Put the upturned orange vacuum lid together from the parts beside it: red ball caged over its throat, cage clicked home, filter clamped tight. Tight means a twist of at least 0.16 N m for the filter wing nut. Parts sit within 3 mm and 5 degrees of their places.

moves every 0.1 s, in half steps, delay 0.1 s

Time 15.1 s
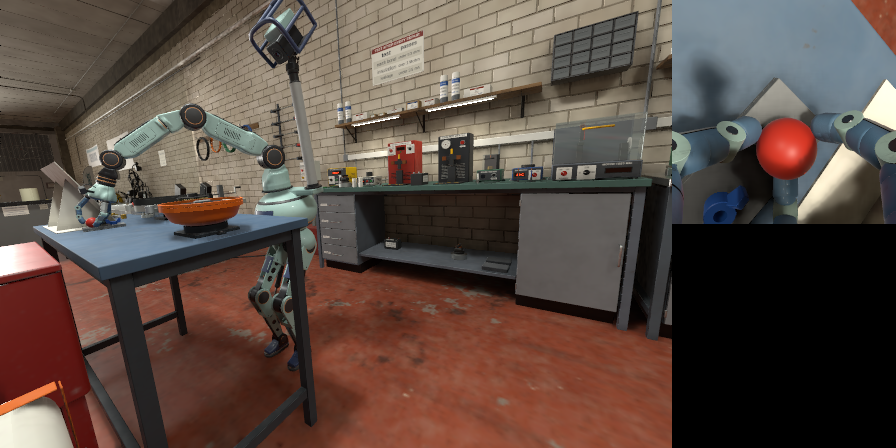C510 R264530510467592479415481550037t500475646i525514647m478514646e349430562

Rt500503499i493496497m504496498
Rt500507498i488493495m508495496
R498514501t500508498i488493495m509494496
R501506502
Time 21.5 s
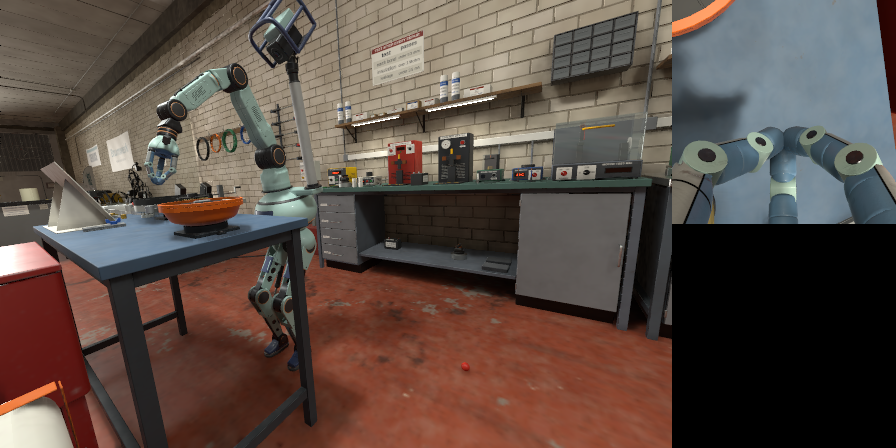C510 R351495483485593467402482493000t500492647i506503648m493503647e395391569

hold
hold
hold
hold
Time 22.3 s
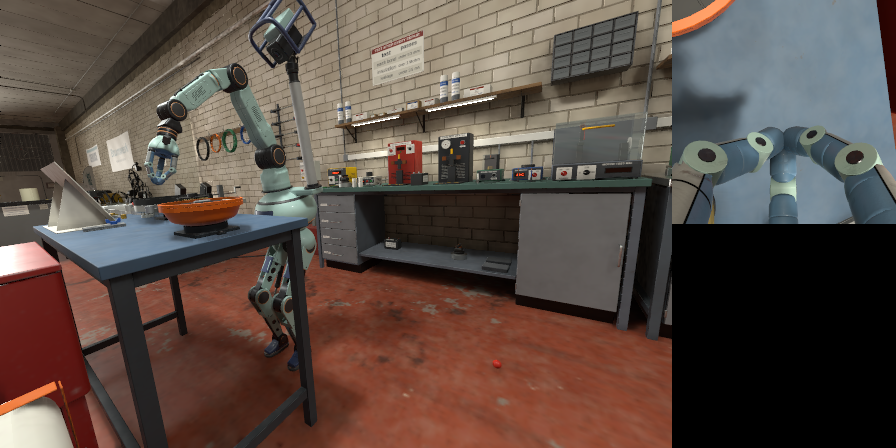C510 R351495483485593467402482493000t500492647i506503647m493503647e395391569

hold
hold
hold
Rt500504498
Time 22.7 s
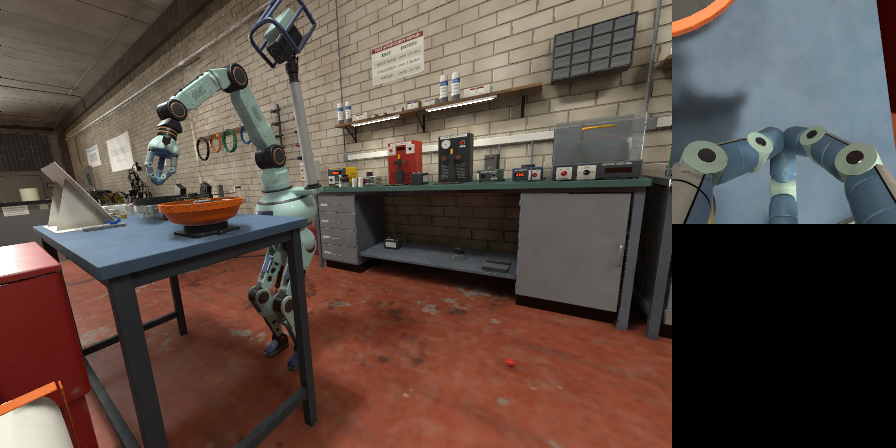C510 R351495483485593467402482493000t500492647i506503647m493503647e395391569

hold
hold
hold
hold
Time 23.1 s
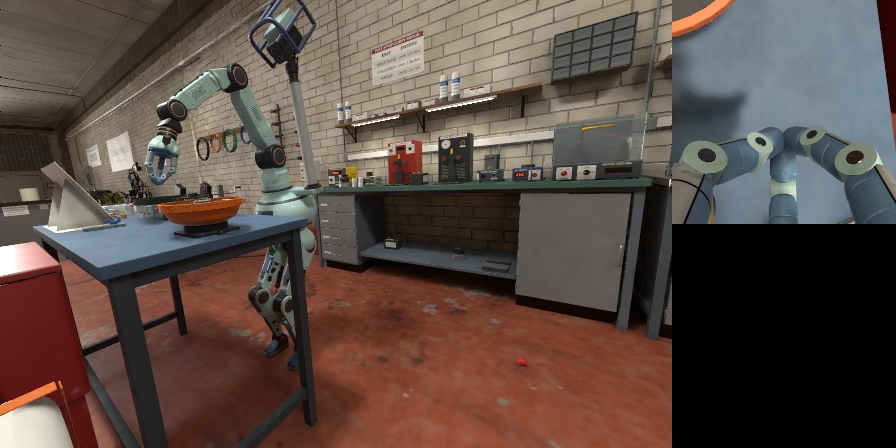C510 R351495483485593467402482493000t500492647i506503647m493503647e395391569

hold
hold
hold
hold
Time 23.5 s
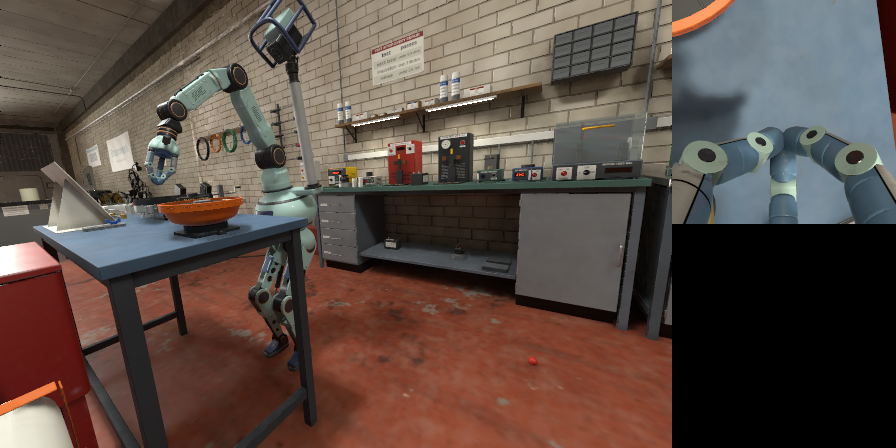C510 R351495483485593467402482493000t500492647i506503647m493503647e395391569

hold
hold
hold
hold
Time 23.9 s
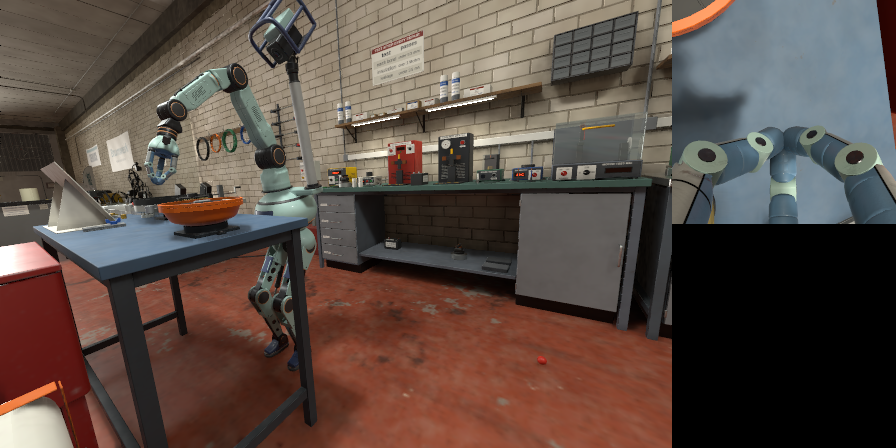C510 R351495483485593467402482493000t500492647i506503647m493503647e395391569

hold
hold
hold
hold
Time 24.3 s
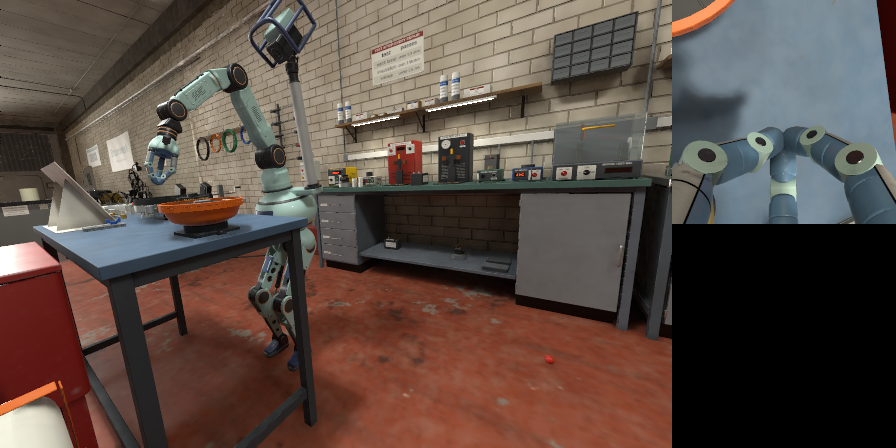C510 R351495483485593467402482493000t500492647i506503647m493503647e395391569

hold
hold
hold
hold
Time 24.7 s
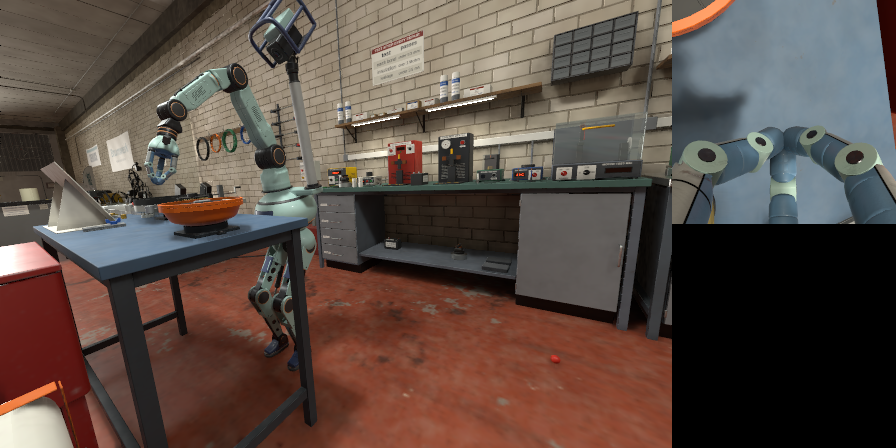C510 R351495483485593467402482493000t500492647i506503647m493503647e395391569

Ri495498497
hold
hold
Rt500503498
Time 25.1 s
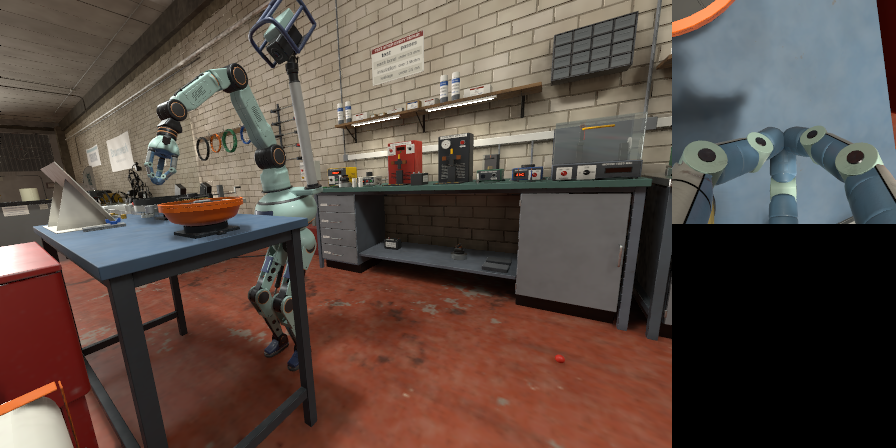C510 R351495483485593467402482493000t500492647i506503647m493503647e395391569

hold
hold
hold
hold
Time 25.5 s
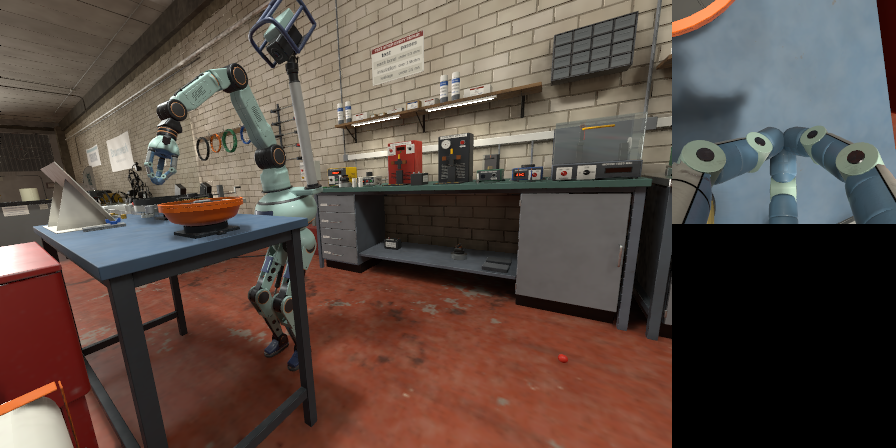C510 R351495483485593467402482493000t500492647i506503647m494503647e395391569

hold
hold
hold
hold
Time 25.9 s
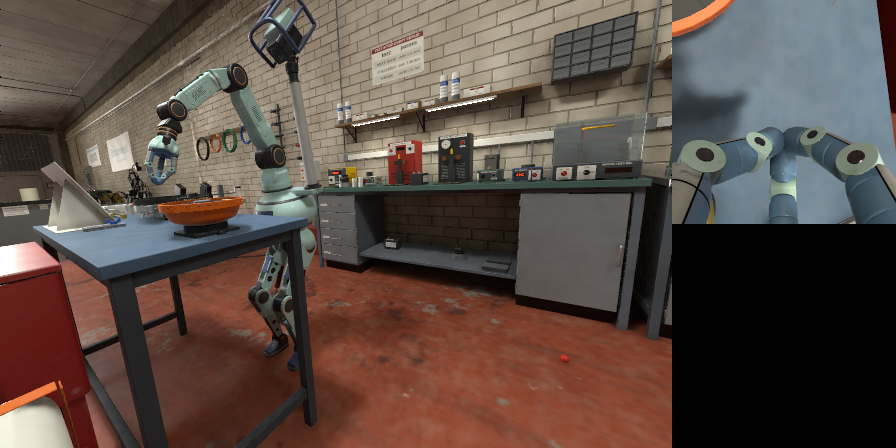C510 R351495483485593467402482493000t500492647i506503647m494503647e395391569

hold
hold
B499502502
Rt500504498 B499505504
B498507507
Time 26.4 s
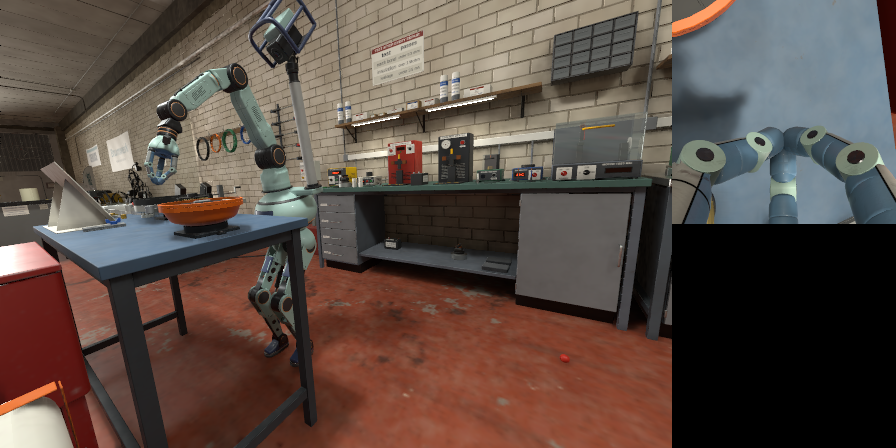C510 R352495483485593467402482493000t500492647i506503647m494503647e395391569

B497510510
B496513512
Rm504497497 B495515514
B495517516
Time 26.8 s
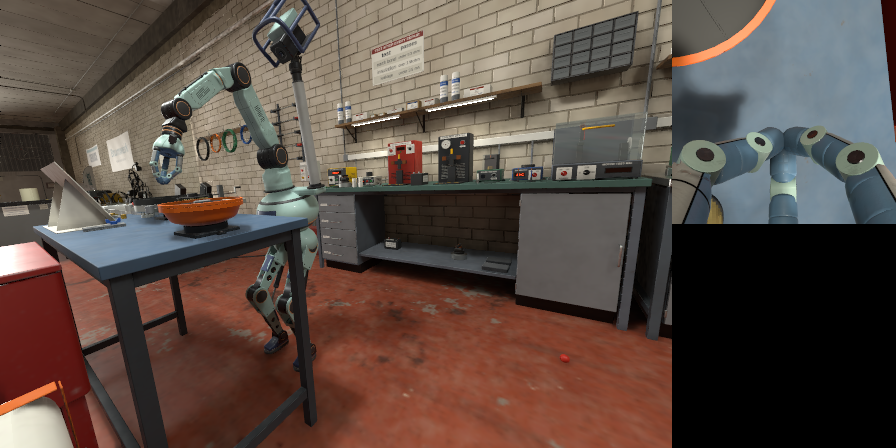C510 R359495480486593466402482490000t500492647i506503647m494503647e400391567

B494519519
B493522521
B493524523
B492526525
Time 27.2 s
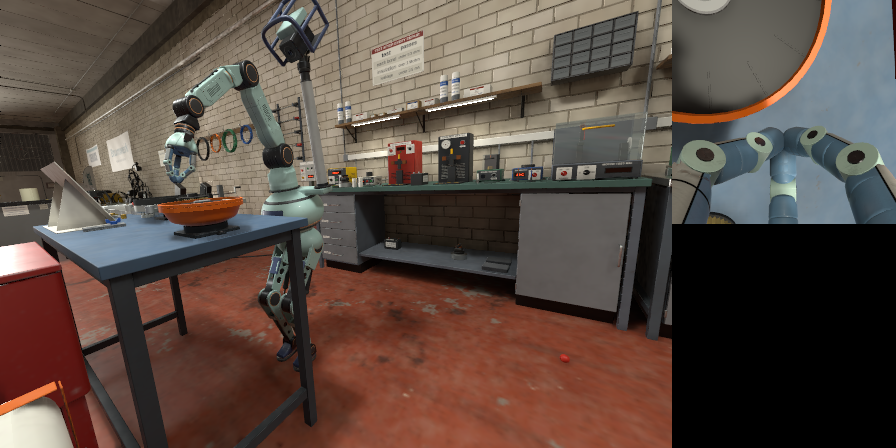C510 R374495474488593465403482485000t500492647i506503647m493503647e411391563

B491527526
B490530529
B490532531
B490533532
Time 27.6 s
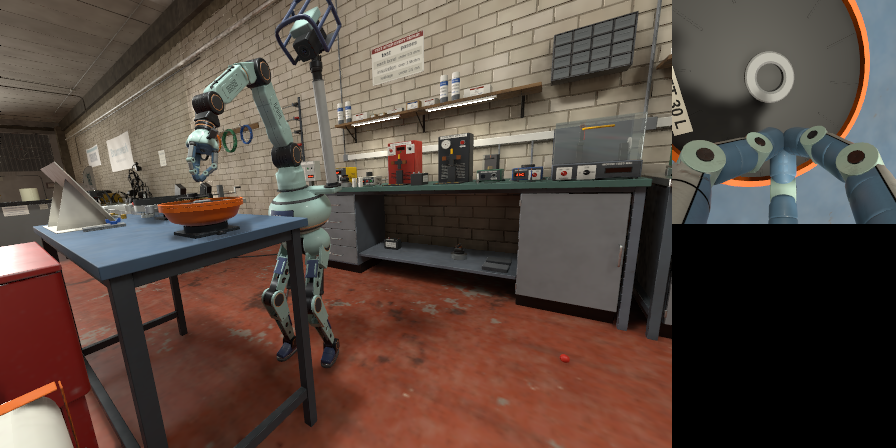C510 R397495467491593465404482477000t500492647i506503647m493503647e426391559

B490534532
B489535534
B488537535
B488537535
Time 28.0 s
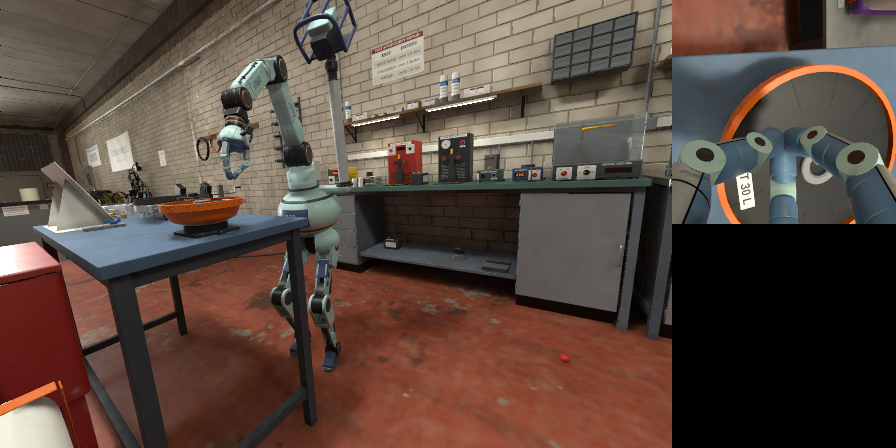C510 R426495461494593464407482467000t500492647i506503647m493503647e445391555

B487538536
B487539538
B487539538
B488538537
